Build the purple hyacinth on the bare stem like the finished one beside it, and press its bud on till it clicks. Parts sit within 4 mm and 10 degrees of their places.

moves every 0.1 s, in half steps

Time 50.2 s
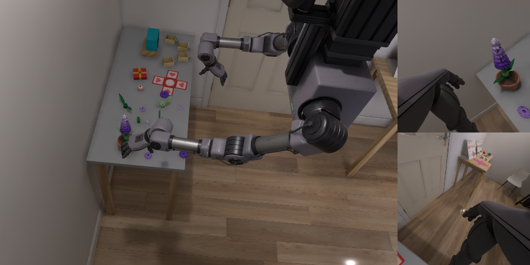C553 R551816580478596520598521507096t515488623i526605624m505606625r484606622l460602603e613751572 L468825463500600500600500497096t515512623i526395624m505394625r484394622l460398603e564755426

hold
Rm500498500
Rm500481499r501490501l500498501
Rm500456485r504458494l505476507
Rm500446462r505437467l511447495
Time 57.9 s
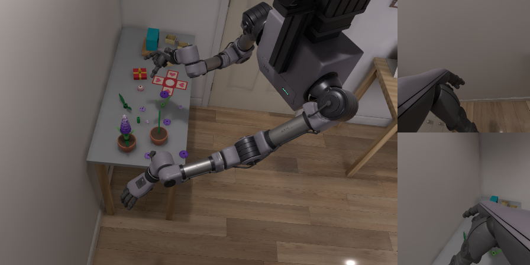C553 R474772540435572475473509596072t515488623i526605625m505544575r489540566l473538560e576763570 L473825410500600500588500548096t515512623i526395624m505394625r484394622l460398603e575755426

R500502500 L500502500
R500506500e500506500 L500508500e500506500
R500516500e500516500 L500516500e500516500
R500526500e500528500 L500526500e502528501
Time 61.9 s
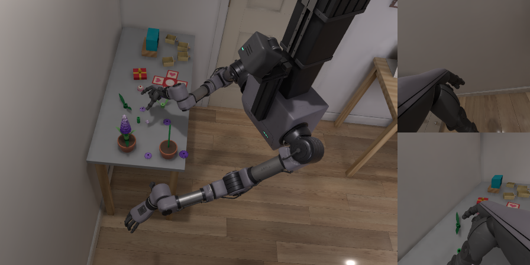C553 R467836547438574476473509596062t515494624i525598626m505544575r489540566l473538560e568818582 L473889410500600500588500548096t515512623i526395624m505394625r484394622l460398603e575820426

R442524578507508485500t500511500i499490500
R442534578505514483500t500510500i499490500
R446544573506520481500t500510500i499490500
R447546569506526481500i499490500
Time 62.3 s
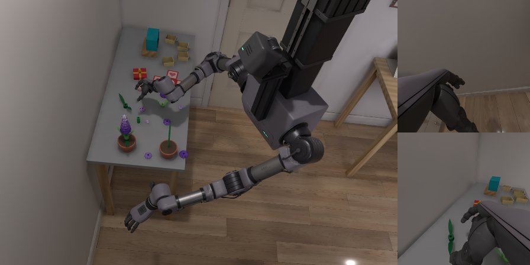C553 R456844564445582485485508599042t515507624i524585626m505544575r489540566l473538560e554804593 L473889410500600500588500548096t515512623i526395624m505394625r484394622l460398603e575820426

R454550555503530482500t500506500i500496500
R458550539503534484500t500504500i500496500
R464550522502536486500t500503500i500497500
R467548511502536486500t500503500
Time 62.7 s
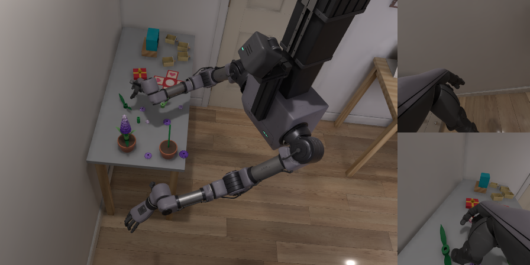C553 R447854572453588498509507599035t515512624i523579626m505544575r489540566l473538560e547817577 L474889410500600500588500548096t515512623i526395624m505394625r484394622l460398603e575820426

R469546499500534487500
R471546493500534487500i500496499m500500499
R471544485499534489500t500507500i499491499m500500497r500500498l500500498
R475540480499532491500t500501500i500501500m500499500r500499500l500500499
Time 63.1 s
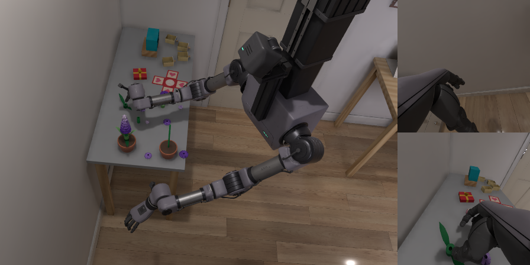C553 R442862572460591507530506595029t515515624i523574625m505544573r489541566l473538559e535822557 L473889410500600500588500548096t515512623i526395624m505394625r484394622l460398603e575820426

R481534481500526494500m500500501
R487526488499518496500r500500501l500500501
R494514494
hold
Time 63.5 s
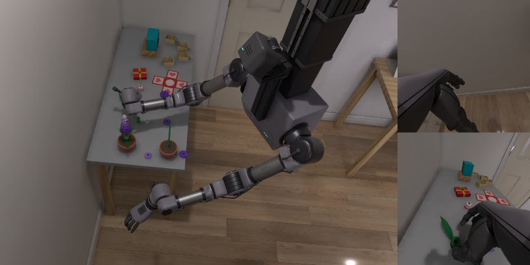C553 R439868570464593511544506590032t515515624i523578626m505544574r489540566l473538559e527821547 L473889410500600500588500548096t515512623i526395624m505394625r484394622l460398603e575820426

hold
R498520499t500502500i500498500
R496540499t500506500i500495500
R494548498
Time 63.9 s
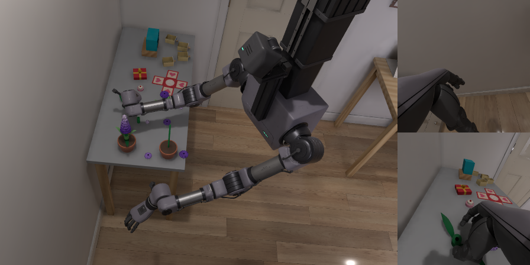C553 R439873569465593511543506590027t515518624i523575626m505544574r489540566l473538559e526821545 L474889410500600500588500548096t515512623i526395624m505394625r484394622l460398603e575820426

R494542500502500501500t500505500i500495500 L500500500
R496526501t500504500i500495500
R498510499t500504500i500495500
Rt500504500i500495500
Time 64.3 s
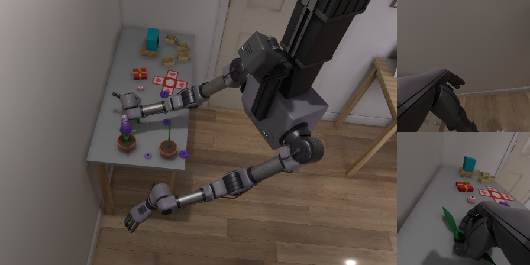C553 R438877570464593512543505590018t515523624i522569626m505544574r489540566l473538559e525821542 L473889410500600500588500548096t515512623i526395624m505394625r484394622l460398603e575820426

Rt500504500i500495500
Rt500504500i500495500
Rt500504500i500495500
Rt500504500i500495500
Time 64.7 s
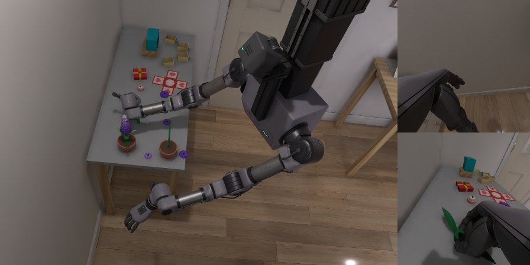C553 R438877570464593512543505590011t515528625i522563626m505544574r489540566l473538559e525821542 L473889410500600500588500548096t515512623i526395624m505394625r484394622l460398603e575820426

Rt500505500i500495500
Rt500503499i500496499
R500498500t501507498i500493497m500500498r500500498l500500498
R500482500t501511496i499489495m500500497r500500497
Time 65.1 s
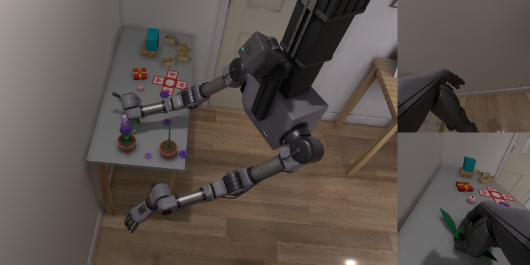C553 R438877570464593512543505590009t515529624i522562625m505544573r489540565l473538558e525821542 L473889410500600500588500548096t515512623i526395624m505394625r484394622l460398603e575820426

R501458498498498499500i499490496m500500497r500500497l500500497
R505434485498486499500t502512497i499489497m500500497r500500497
R509420469498474499500m500500497r500500497l500500498
R515412452498468499500t503511498m500500497r500500497l500500498
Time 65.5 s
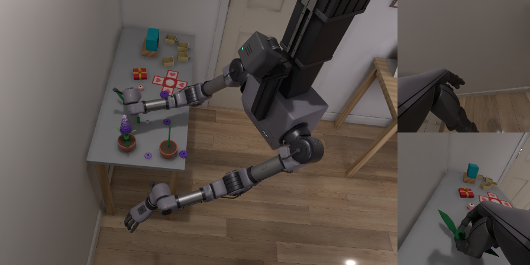C553 R439865566463593508535506593008t514530624i522562626m505544570r489540561l473538556e529822547 L473889410500600500588500548096t515512623i526395624m505394625r484394622l460398603e575820426

R514414442498466499500
R506420433497464501500m500500497r500501497l500501498
R500424425497462501500
R493434420498464499500m500500497r500501498l500501498
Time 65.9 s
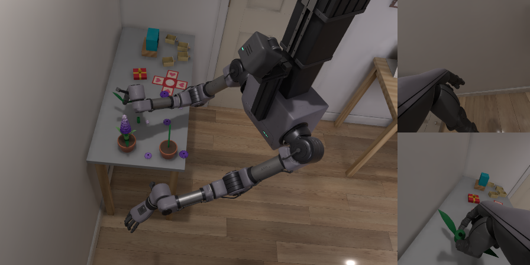C553 R441847551463593496508507599008t514530624i522561626m505544566r488541558l473539553e533824549 L474889410500600500588500548096t515512623i526395624m505394625r484394622l460398603e575820426

R485438414498464499500
R474446415498464499500t504511497m500501498r500501498l500501498
R468454421498468499500
R471466437498474499500
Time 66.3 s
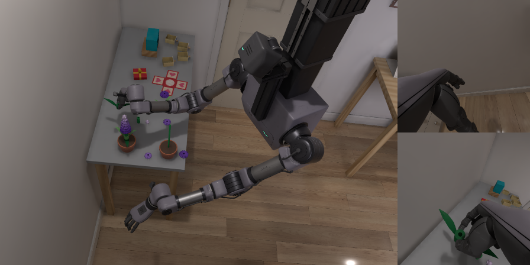C553 R436836534465593486484509598009t515530624i522562626m505545564r488542556l472540551e529824537 L473889410500600500588500548096t515512623i526395624m505394625r484394622l460398603e575820426

R479478458498484499500
R490490478498492499500
R496496492
hold
hold
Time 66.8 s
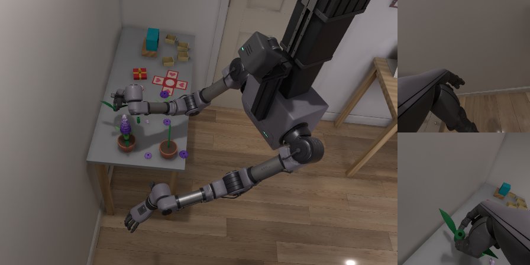C553 R434834529467593484479509597009t515530624i522562626m505545563r488542556l472540551e526823532 L473889410500600500588500548096t515512623i526395624m505394625r484394622l460398603e575820426

B499501499
B494506492
B484516479
B473527464
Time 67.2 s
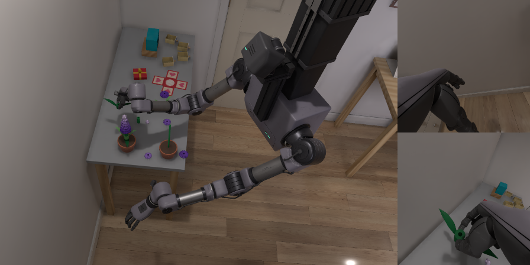C553 R440833535466593485482509598009t515530624i522562626m505545563r488542556l472540551e531823534 L475889413500600500590500544096t515512623i526395624m505394625r484394622l460398603e577820426

B464537453
B460542447
B459543444
B462540447
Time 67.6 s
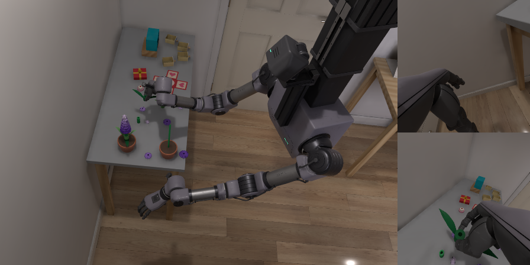C553 R473834552464593490497510599009t515530624i522562626m505545563r488542556l472540551e560823537 L490889427500600500595500530096t515512623i526395624m505394625r484394622l460398603e590820424

B468533456
B476524468
B488513484
hold
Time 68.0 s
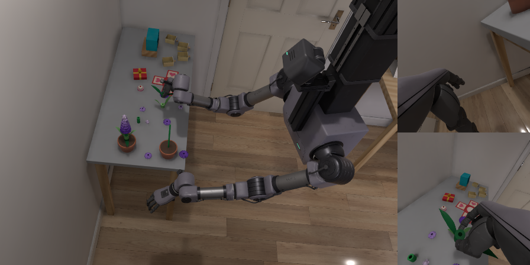C553 R491834559463593493505510599009t515530624i522562626m505545563r488542556l472540551e580823537 L498890433500600500597500523096t515512623i526395624m505394625r484394622l460398603e599820422

hold
hold
hold
hold
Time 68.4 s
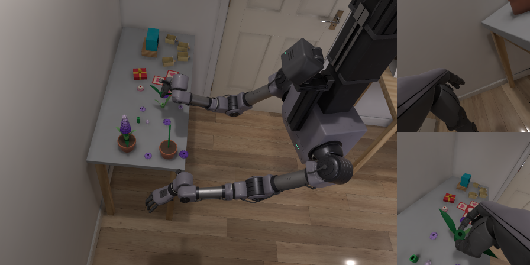C553 R489834558463593493505509599009t515530624i522562626m505545563r488542556l472540551e579823537 L496889433500600500597500523096t515512623i526395624m505394625r484394622l460398603e599820422

hold
hold
hold
R505492485500496500500
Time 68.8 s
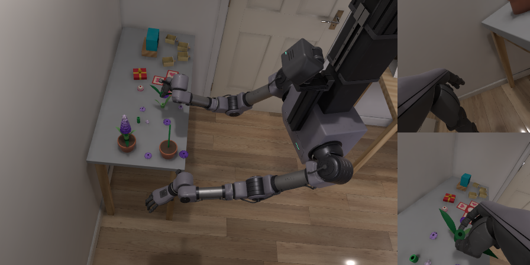C553 R489834558463593493505509599009t515530624i522562626m505545563r488542556l472540551e580823537 L496889433500600500597500523096t515512623i526395624m505394625r484394622l460398603e599820422

R507482464500490500500
R511474443500480500500
R515468431500470500500
R517466426500464500500
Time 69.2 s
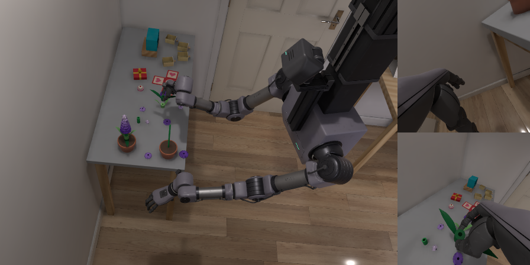C553 R492829548464593488492509599009t515530624i522562626m505545563r488542556l472540551e581825531 L496889432500600500597500523096t515512623i526395624m505394625r484394622l460398603e599820422

R515464423500460500500
R516466421500460500500
R515466423500462500500
R515466423498462499500
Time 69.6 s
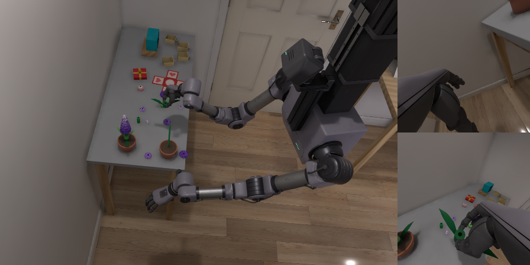C553 R495822532469593480465509593009t515530624i522562626m505545563r488542556l472540551e582827521 L496889433500600500597500523096t515512623i526395624m505394625r484394622l460398603e599820422

R513466424498462499500
R513468424500460500500
R514472427500460500500
R514474429498462499500
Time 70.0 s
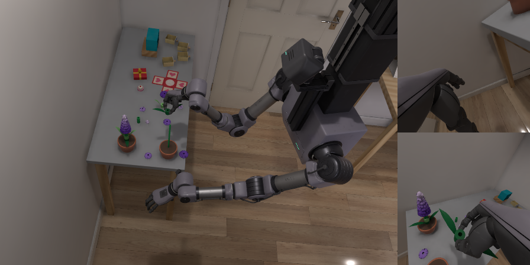C553 R499815514477593471438509578009t515530624i522562626m505545563r488542556l472540551e582826509 L496889432500600500597500523096t515512623i526395624m505394625r484394622l460398603e599820422

R513476431498464499500
R511480436500464500500
R511488445500466500500
R509496457498474499500
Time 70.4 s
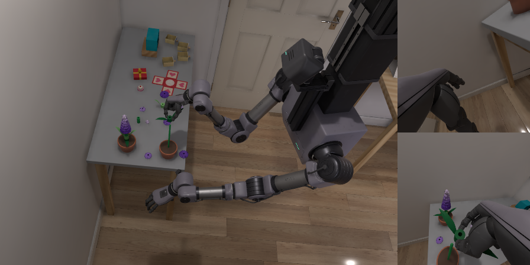C553 R501811502485593466421509561009t515530624i522562626m505545563r488542556l472540551e583824499 L496889432500600500597500523096t515512623i526395624m505394625r484394622l460398603e599820422

R505500470498484499500
hold
hold
R500500500
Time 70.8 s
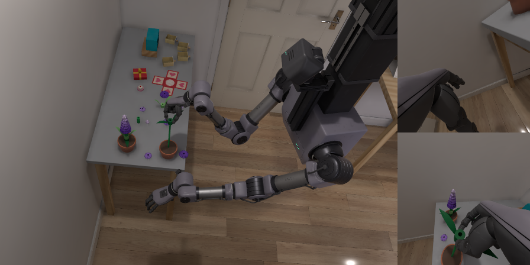C553 R502811499487593465418510557009t515530624i522562626m505545563r488542556l472540551e583824496 L496889433500600500597500523096t515512623i526395624m505394625r484394622l460398603e599820422

hold
R500502500
R503508499503500505500
R503512499503500509500
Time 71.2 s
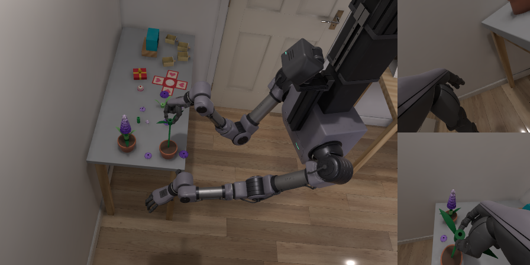C553 R502812499485593466418507557009t515530624i522562626m505545563r488542556l472540551e584824496 L496889433500600500597500523096t515512623i526395624m505394625r484394622l460398603e599820422

R505520497501500509500
R502524501501500504500
R500534500501500503500
R498544499
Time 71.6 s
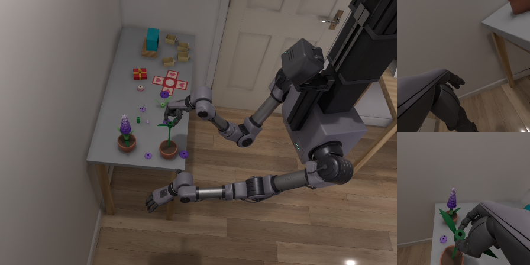C553 R502818498482592467418504557009t515530624i522562626m505545563r488542556l472540551e590827495 L496889433500600500597500523096t515512623i526395624m505394625r484394622l460398603e599820422

R500562500
R502574501t502510497i499488495m500500499r500501500l500501500
R502578501
R500578500
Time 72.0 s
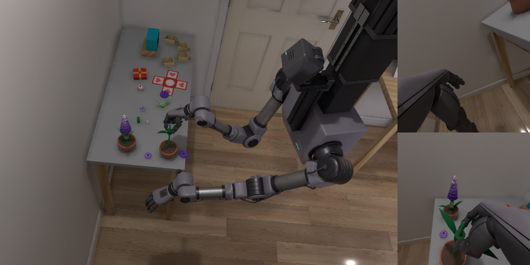C553 R502833498482592467418504557009t515529624i522561625m505545563r488543556l472540551e599831498 L496889433500600500597500523096t515512623i526395624m505394625r484394622l460398603e599820422

R500578500
R500578500
R503578499
R503578499
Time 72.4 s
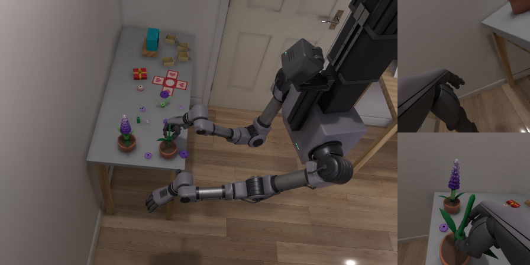C553 R502849499482592467418504557009t515530624i522562625m505545563r488543556l472541551e606834501 L496889433500600500597500523096t515512623i526395624m505394625r484394622l460398603e599820422

R502574501
R500566500
R501550498
R503532499
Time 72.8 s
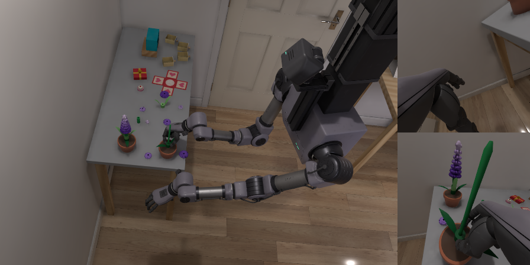C553 R502860499481592467418504557009t515530624i522562625m505545563r488543556l472541551e610836504 L496889433500600500597500523096t515512623i526395624m505394625r484394622l460398603e599820422

R503516499
hold
hold
Rt502507498i499490497
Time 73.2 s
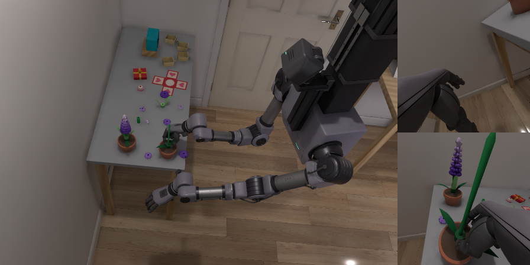C553 R502862499481592467418504557009t515530624i522562625m505545563r488543556l472541551e611836504 L496889433500600500597500523096t515512623i526395624m505394625r484394622l460398603e599820422

Rt501502499i500497499
Rt500499500i500501500
hold
Rt500499500
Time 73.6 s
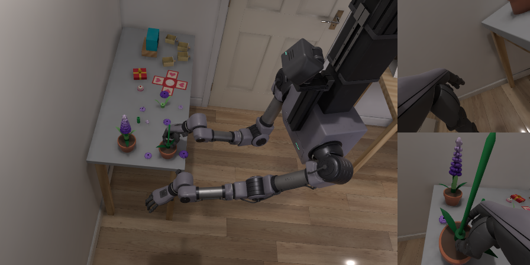C553 R502862498481592467418504557011t515529624i522565626m505545563r488543556l472541551e611836504 L496889433500600500597500523096t515512623i526395624m505394625r484394622l460398603e599820422

Rt500499500i500500499
Rt500497500i500502500
Rt500493501i501507500m500499503r500499503l500499502
Rt500490501i501511500m500499506r500497506l501498505
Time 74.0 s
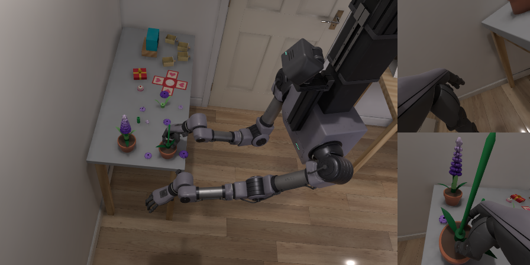C553 R502862498482592467418504557018t515524624i522570625m505544564r488542557l472540552e611836504 L496889433500600500597500523096t515512623i526395624m505394625r484394622l460398603e599820422

R500500500t500489500i501511500m500500506r500497507l501498506
Rt500492500m500500506r500499506l500498505
Rm500500506r500500504l500499503
hold
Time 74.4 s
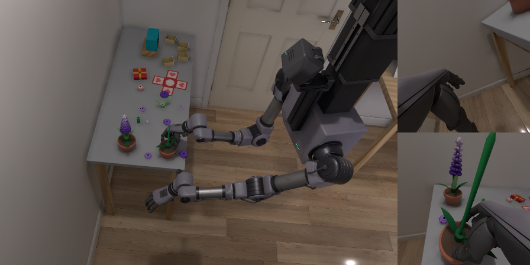C553 R502862498481592467418504557031t515515624i523578625m505544572r489540564l473538558e611836504 L496889433500600500597500523096t515512623i526395624m505394625r484394622l460398603e599820422

Rl500500501
R502498501r500500501
R507482504
R514462510
R519446514
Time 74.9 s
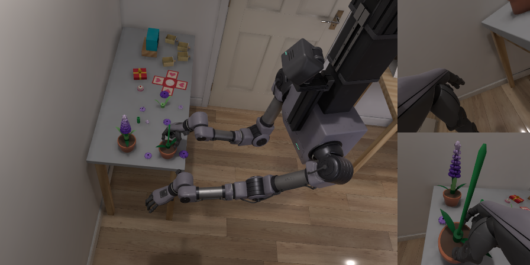C553 R504858499481592467418504557032t515514624i523578625m505544574r489540566l473538559e611836504 L496889432500600500597500523096t515512623i526395624m505394625r484394622l460398603e599820422

R521442519
R522448532498504499500
R522460551495510503500
R522478578490518505500
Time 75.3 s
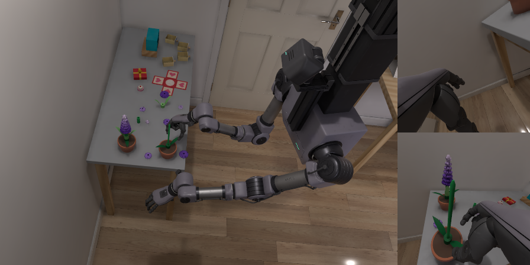C553 R508848506479592466420504559032t515514624i523578625m505544574r489540566l473538559e612837509 L496889432500600500597500523096t515512623i526395624m505394625r484394622l460398603e599820422

R526496600487524507500
R527514609487526509500
R525528610487528509500
R522538605487526509500
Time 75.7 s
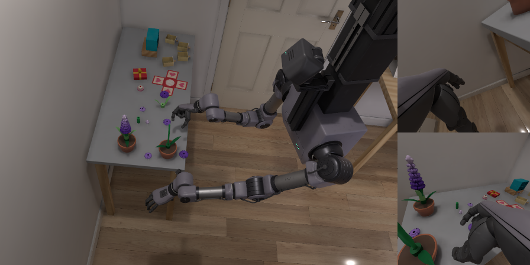C553 R512848524470588463429506571032t515514624i523579625m505544574r489540566l473538559e621837537 L496889433500600500597500523096t515512623i526395624m505394625r484394622l460398603e599820422

R517544606488526511500
R514548605490526512500
R508552601490526512500
R501552597490526512500
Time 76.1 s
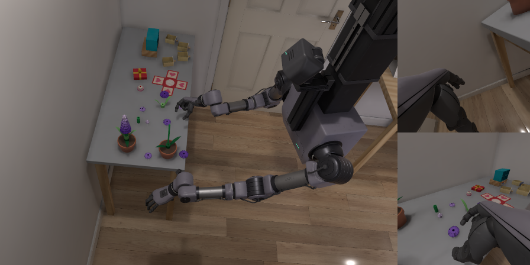C553 R515859548455581463445507583032t515514624i523579625m505544574r489540566l473538559e631827562 L497889433500600500597500523096t515512623i526395624m505394625r484394622l460398603e599820422

R495554599490526512500
R486550598491528514500
R476548599491530516500
R461538591491530516500
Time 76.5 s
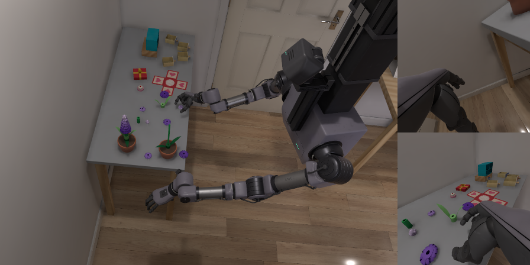C553 R512869569441574467461509591032t515514624i523579625m505544574r489540566l473538559e631821571 L496889433500600500597500523096t515512623i526395624m505394625r484394622l460398603e599820422

R450528581491530516500
R449516555494524513500
R458506529497518510500
R477502507
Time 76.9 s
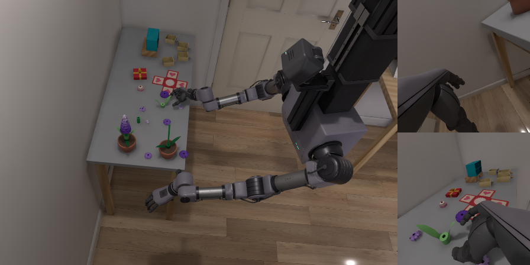C553 R502872581430566474475511596032t515514624i523579625m505544574r489540566l473538559e622823568 L496889433500600500597500523096t515512623i526395624m505394625r484394622l460398603e599820422

R489500501
R498500499
hold
R499500497t500502500i500499500
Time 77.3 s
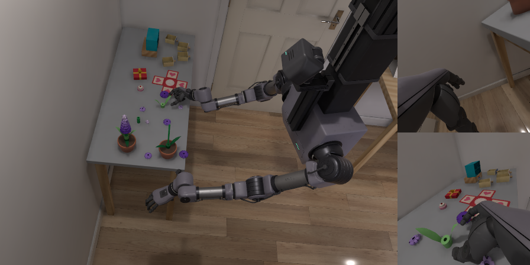C553 R501873582429566475476511597032t515514624i523579625m505544574r489540566l473538559e621824567 L496889433500600500597500523096t515512623i526395624m505394625r484394622l460398603e599820422

R489506495t500505500i500495500
R476510490
R462516486499500502500t500504500i500495500
R457520483t500504500i500495500
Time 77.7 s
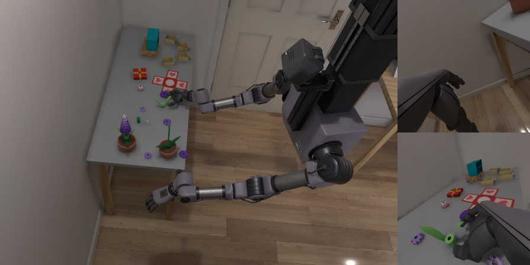C553 R496874580429566475476511597025t515519624i523574625m505544574r489540566l473538559e617826563 L496889433500600500597500523096t515512623i526395624m505394625r484394622l460398603e599820422

R463520484t500504500i500496500
R473514487t500504500i500496500
R485506493t500504500i500496500
Rt500504500i500496500
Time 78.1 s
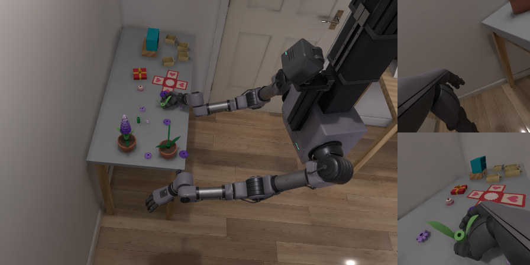C553 R490878577428565475476511597018t515524624i522568625m505544574r489540566l473538559e610829557 L496889432500600500597500523096t515512623i526395624m505394625r484394622l460398603e599820422

R500500500t500504500i500495500
Rt500505500i500495500
Rt500505500i500495500
Rt500501500i500499500
